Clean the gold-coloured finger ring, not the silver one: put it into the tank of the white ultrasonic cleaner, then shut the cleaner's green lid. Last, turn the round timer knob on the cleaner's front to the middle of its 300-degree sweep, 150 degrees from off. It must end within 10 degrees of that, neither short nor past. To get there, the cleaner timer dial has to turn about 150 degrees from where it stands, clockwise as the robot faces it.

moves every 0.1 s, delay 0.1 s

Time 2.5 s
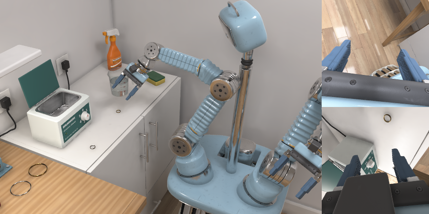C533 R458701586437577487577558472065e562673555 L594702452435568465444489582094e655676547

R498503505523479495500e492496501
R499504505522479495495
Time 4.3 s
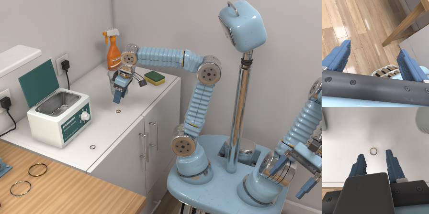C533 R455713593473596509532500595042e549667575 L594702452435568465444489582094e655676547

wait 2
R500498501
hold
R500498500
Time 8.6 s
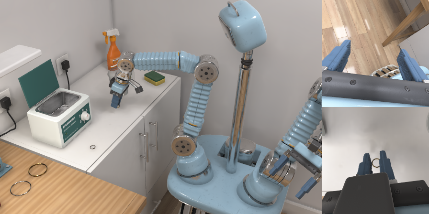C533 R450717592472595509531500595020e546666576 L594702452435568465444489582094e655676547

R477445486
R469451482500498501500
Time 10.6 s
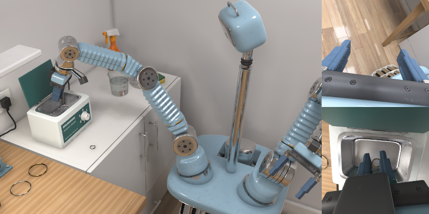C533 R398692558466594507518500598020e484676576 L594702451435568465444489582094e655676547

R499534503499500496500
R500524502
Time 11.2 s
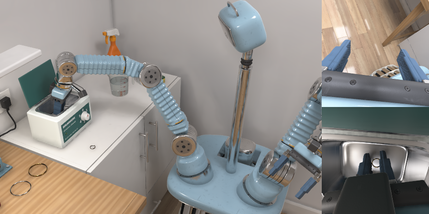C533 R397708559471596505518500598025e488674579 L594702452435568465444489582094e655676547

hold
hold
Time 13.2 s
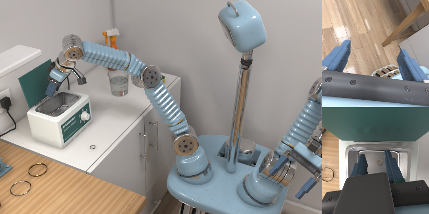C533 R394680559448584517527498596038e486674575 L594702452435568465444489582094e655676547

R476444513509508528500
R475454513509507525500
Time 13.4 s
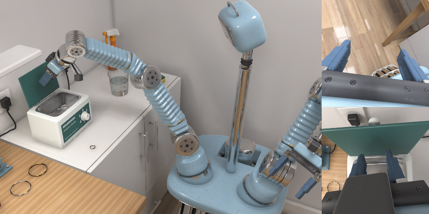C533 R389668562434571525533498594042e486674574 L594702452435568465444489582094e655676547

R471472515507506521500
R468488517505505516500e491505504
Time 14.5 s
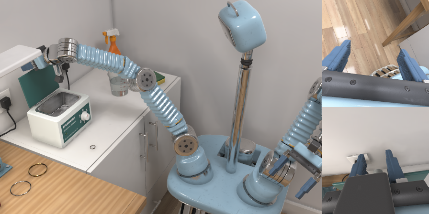C533 R371660571419544538543500590042e481677574 L594702452435568465444489582094e655676547

R513505495498500496497
R523502491496500492500
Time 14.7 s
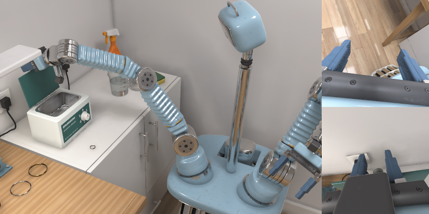C533 R372661570419544538543500590036e483676575 L594702452435568465444489582094e655676547

R529505487494500487497
R531507485493500486500
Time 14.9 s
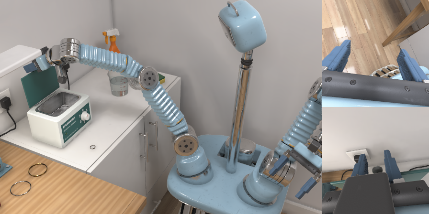C533 R376661569421548537543500590036e484676574 L594702451435568465444489582094e655676547

R530509485494500486497
R528509488495500488500
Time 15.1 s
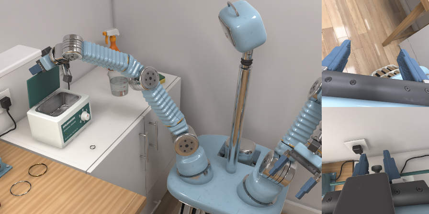C533 R383663565427559534543500590030e484676573 L594702452435568465444489582094e655676547

R518506493
R509502497498500497500
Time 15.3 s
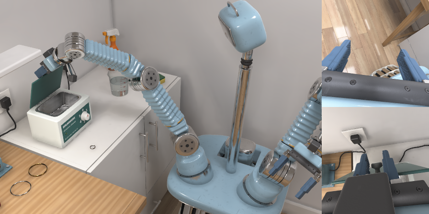C533 R387665563431564533543500590030e484675573 L594702451435568465444489582094e655676547

hold
R501498501499500499497
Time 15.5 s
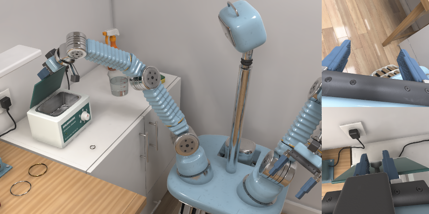C533 R389666562432566532543500590030e485675573 L594702451435568465444489582094e655676547

hold
R501498500500500500497
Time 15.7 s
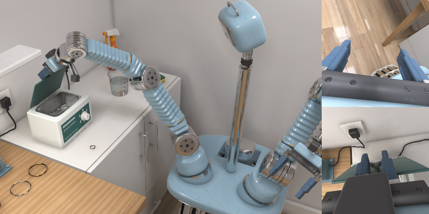C533 R389666562433567532543500590027e485675573 L594702452435568465444489582094e655676547

R501499500
R501498500500500500497
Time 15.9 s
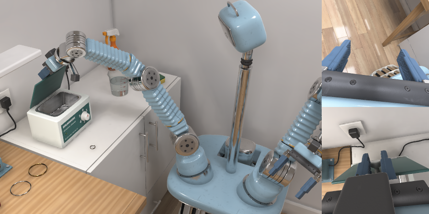C533 R389666562433567532543500590024e485675572 L594702452435568465444489582094e655676547

hold
R501498501500500500497
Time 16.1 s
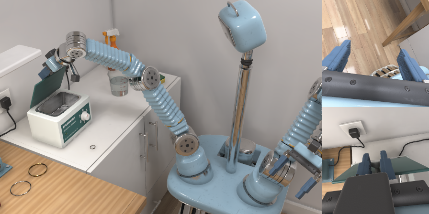C533 R389666562433567532543500590022e485675572 L594702451435568465444489582094e655676547

hold
hold
hold
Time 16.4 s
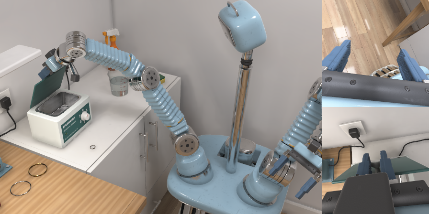C533 R389666562433567532543500590022e485675572 L594702451435568465444489582094e655676547

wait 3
R501499502
hold
hold
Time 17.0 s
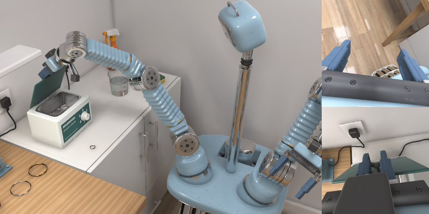C533 R389666562433567532543500590022e485675573 L594702451435568465444489582094e655676547

hold
R511502496501500502500
R522507491502500504500
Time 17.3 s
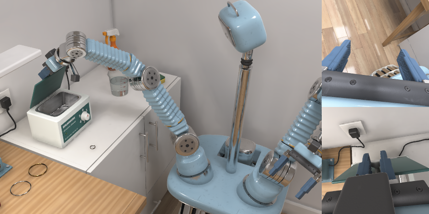C533 R389666562433567532543500590022e485675573 L594702451435568465444489582094e655676547

R528512488502500504500
R527515489502500504500
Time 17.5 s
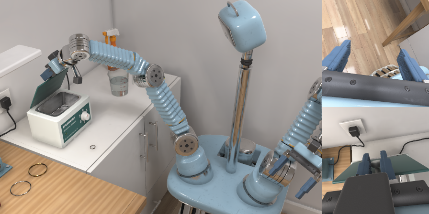C533 R393667560431565533543500590022e491672575 L594702452435568465444489582094e655676547

R524517490502500504500
R522520491502500504500
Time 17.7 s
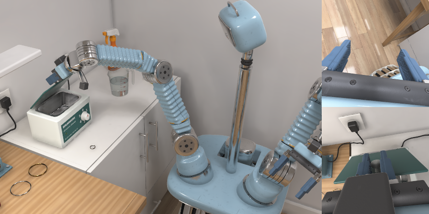C533 R398670558429562533543500590022e500669577 L594702451435568465444489582094e655676547

R520522492502500504500
R517523494502500503500
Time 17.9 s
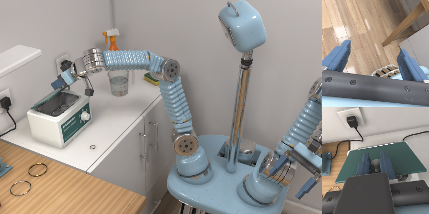C533 R402675556427559534543500590022e507667578 L594702451435568465444489582094e655676547

R513520495501500503500e520497499
R509516497501500502500e514498498
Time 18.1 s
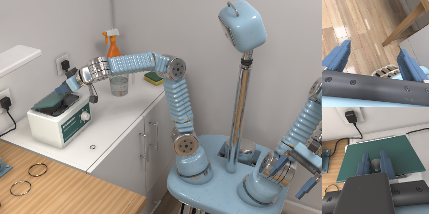C533 R405680555425556535543500590022e512666579 L594702451435568465444489582094e655676547

R506512498501500502500
R505509499
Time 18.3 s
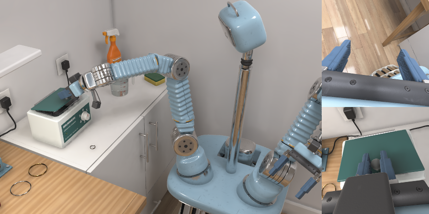C533 R407684554424555536543500590022e515665579 L594702451435568465444489582094e655677547

R504506499
R503503500500501500500
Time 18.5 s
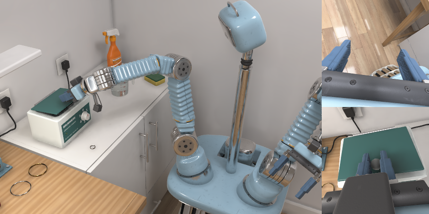C533 R407686554424554536543500591022e517665579 L594702451435568465444489582094e655676547

R502501500
R502501500
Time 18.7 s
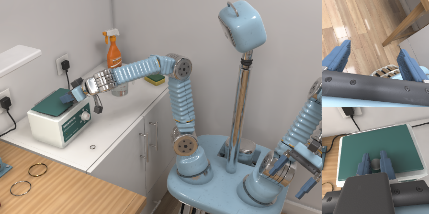C533 R408687553424553536543500590022e517665579 L594702452435568465444489582094e655676547

hold
R501499500500500501500
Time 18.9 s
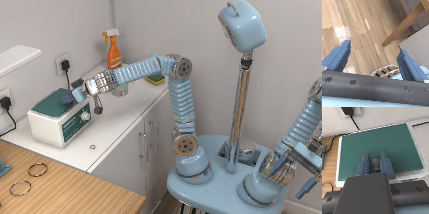C533 R408688553424553536543500590022e517665579 L594702451435568465444489582094e655676547

R501499500
R501499500
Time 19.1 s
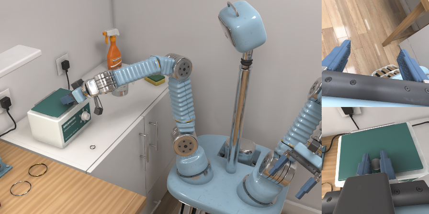C533 R408688553424553537543500590022e517665579 L594702451435568465444489582094e655676547

R501499500
R501499500
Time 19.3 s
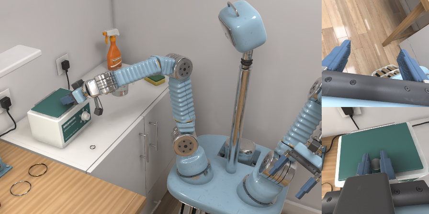C533 R408689553423553537543500590022e517665579 L594702452435568465444489582094e655676547

hold
R501499500500500500515
hold
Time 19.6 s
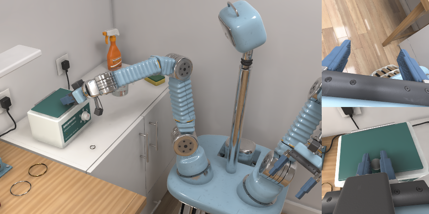C533 R408689553423553537543500590022e517665579 L594702452435568465444489582094e655676547

hold
hold
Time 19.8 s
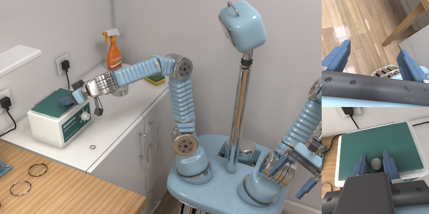C533 R408689553423553537543500590037e517665579 L594702451435568465444489582094e655676547

hold
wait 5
R512496497504499498504
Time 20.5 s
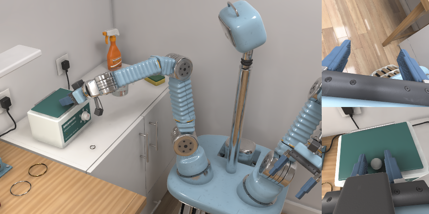C533 R408689553423553537543500590037e517665579 L594702451435568465444489582094e655676547

R524494493509499496507
R531495492516499494500
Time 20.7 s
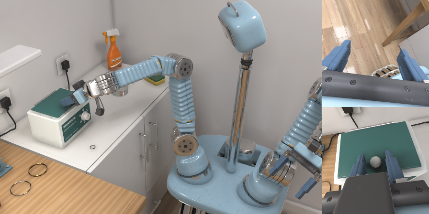C533 R411688552424553538543497590044e518665579 L594702452435568465444489582094e655676547

R530500495521499492500
R528503497526498490500
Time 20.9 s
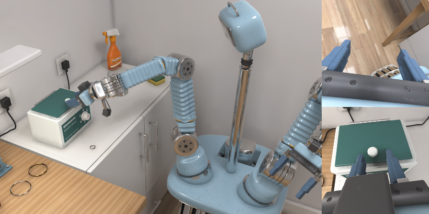C533 R417688551426551543542484590044e520665579 L594702451435568465444489582094e655676547

R527504499528498489500
R524505500529498488500
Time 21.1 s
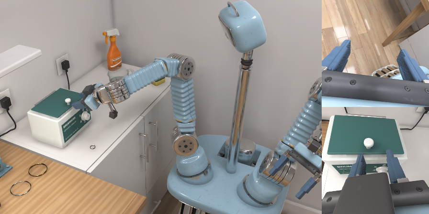C533 R422689550428547551538466586044e520665578 L594702451435568465444489582094e655676547

R521503502529499488503
R517501504530499488500
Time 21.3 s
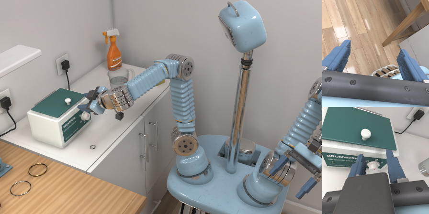C533 R427690550431542559533447578044e519665578 L594702451435568465444489582094e655676547

R514499505530498488500
R511497507529498488500
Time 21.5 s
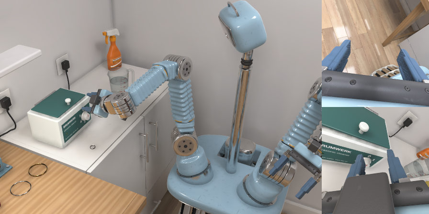C533 R430690551433535566528429565047e517665577 L594702451435568465444489582094e655676547

R509495508529498489500e497500495
R506495508529499489500e498499495
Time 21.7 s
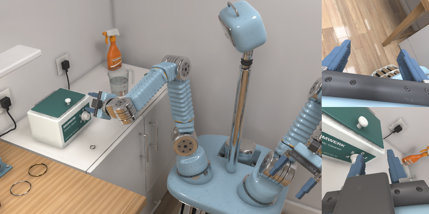C533 R432689552435526571521416550047e516665576 L594702451435568465444489582094e655676547

R504495508529499489500e498500496
R502496508526498489500e498500498
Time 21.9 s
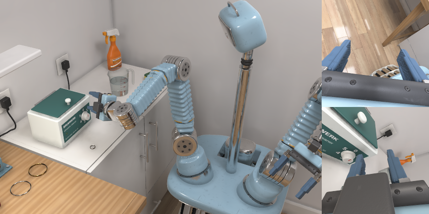C533 R433689554435516575513406532047e516665575 L594702451435568465444489582094e655676547

R500499508523498491500e499500499
R496503506517499493500e496500499
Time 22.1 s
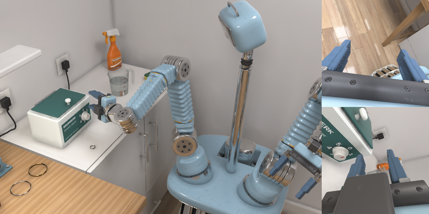C533 R434688555435506576505401512047e516665575 L594702451435568465444489582094e655676547

R494506505513500495500
R495504504
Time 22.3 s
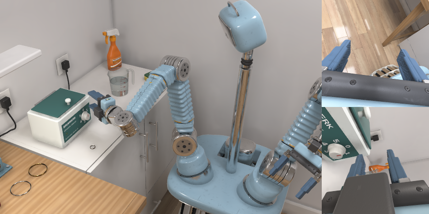C533 R433689556435502576501400504047e515665575 L594702451435568465444489582094e655676547

R498501502
R500499501500500500500
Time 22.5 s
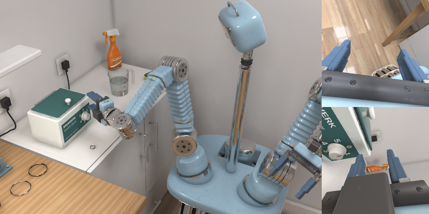C533 R432690557435500576500400500047e513665574 L594702451435568465444489582094e655676547

hold
hold
R501501501 L500501501
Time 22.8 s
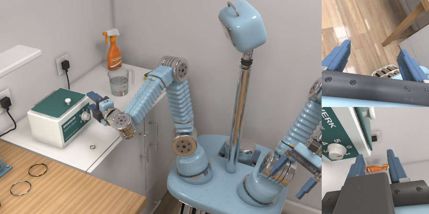C533 R432690557435500576500400500047e513665574 L594702451435568465444489582094e655676547

R500507501e501508500 L500507501e500508500
R500515500e501517500 L501515501e500517500
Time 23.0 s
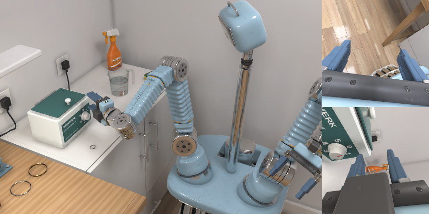C533 R432691557435500576500400500047e513666574 L594703452435568465444489582094e655677547

R500523500e500523500 L501522500e500523500
R501527500e498524501 L500527500e500524500
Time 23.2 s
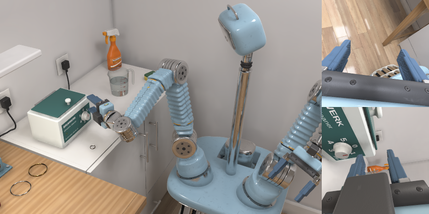C533 R432695557435500576500400500047e513668574 L594706452435568465444489582094e655679547

R501526501e498524501 L500526500e500524500
R500524501e499524501 L500524501e500524500
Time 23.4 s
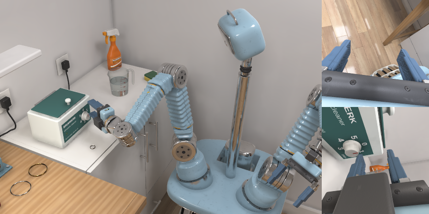C533 R432701557435500576500400500047e513673574 L594712451435568465444489582094e656684547

R500522501e500523500 L501522501e500524500
R500521500e501523500 L500521501e500523500
